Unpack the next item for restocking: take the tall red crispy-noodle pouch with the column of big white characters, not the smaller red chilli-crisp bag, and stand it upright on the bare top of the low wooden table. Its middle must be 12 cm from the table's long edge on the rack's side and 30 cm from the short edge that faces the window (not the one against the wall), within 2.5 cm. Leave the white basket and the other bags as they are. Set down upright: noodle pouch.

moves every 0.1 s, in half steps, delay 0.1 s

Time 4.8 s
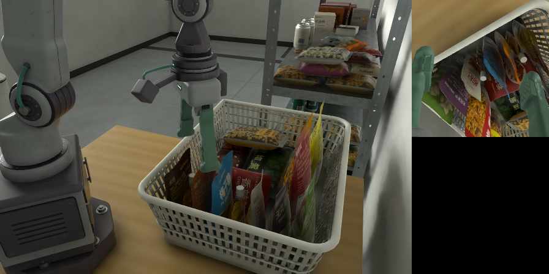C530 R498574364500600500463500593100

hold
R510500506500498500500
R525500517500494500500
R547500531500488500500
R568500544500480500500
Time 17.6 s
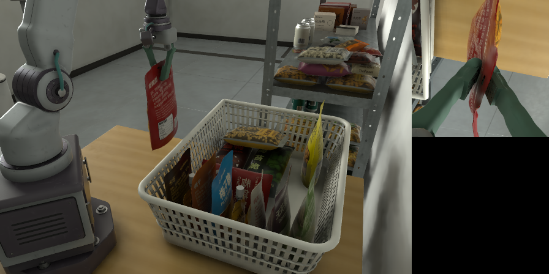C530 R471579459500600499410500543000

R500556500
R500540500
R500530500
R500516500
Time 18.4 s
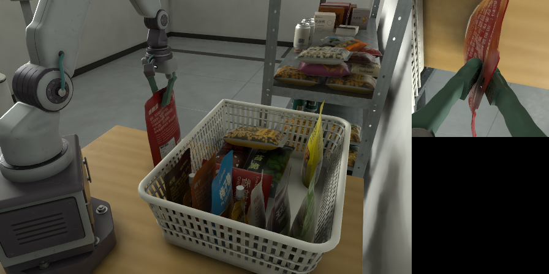C530 R470595459500600500410500543000

hold
hold
hold
R500508500
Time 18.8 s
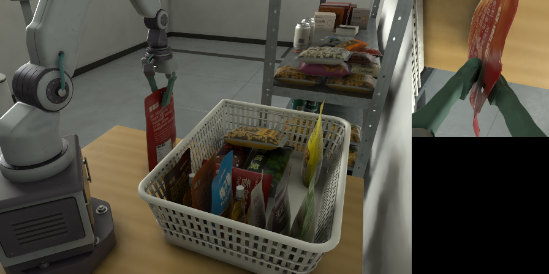C530 R470595459500600500410500543001

R500514500
R505516504
R508514509
R512508513
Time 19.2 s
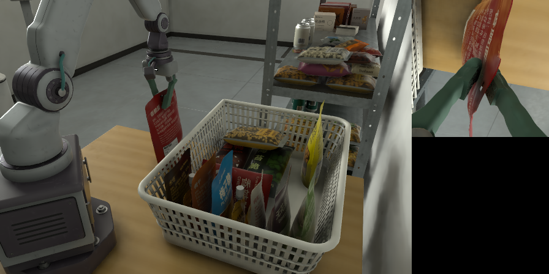C530 R471597460500600500410500543000

R511502512
R506498508
hold
hold
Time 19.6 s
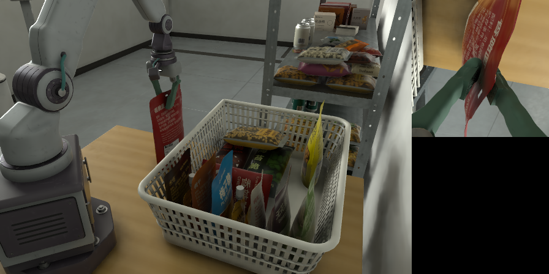C530 R473598462500600500410500543001

hold
hold
R500500500500500500540
R500502500500500500540
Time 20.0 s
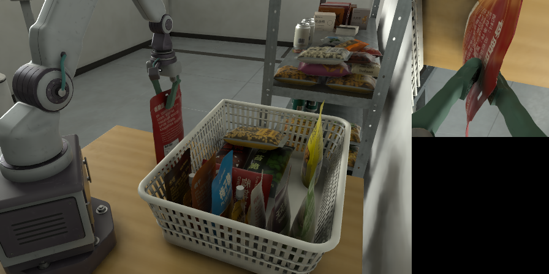C530 R473598462500600500410500543001

R500502500500500500540
R500500500500500500540
R500500500500500500540
R500500500500500500525
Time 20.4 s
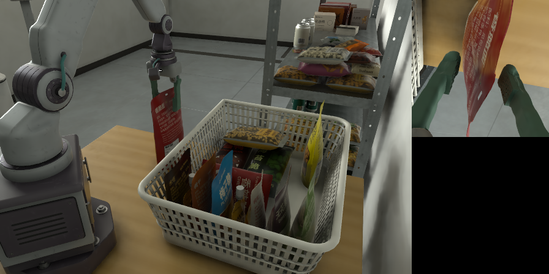C530 R473598462500600500410500543055

hold
hold
hold
hold
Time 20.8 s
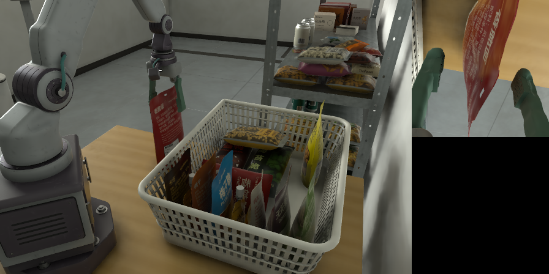C530 R473598462500600500410500543080

hold
hold
R500484500
R500466500
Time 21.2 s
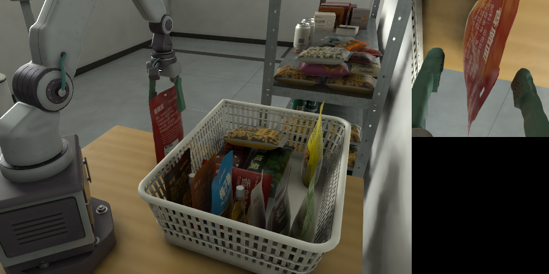C530 R473598462500600500410500543080

R502444501
R502430501
R500422500
R500422500
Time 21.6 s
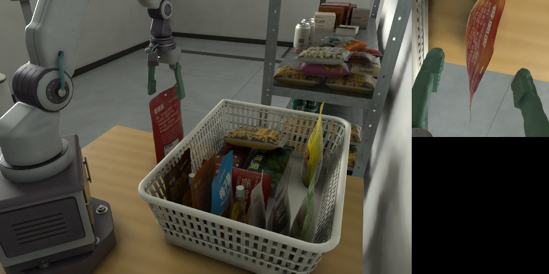C530 R473587462500600500410500543080

R500438500
R500458500
R500480500
hold
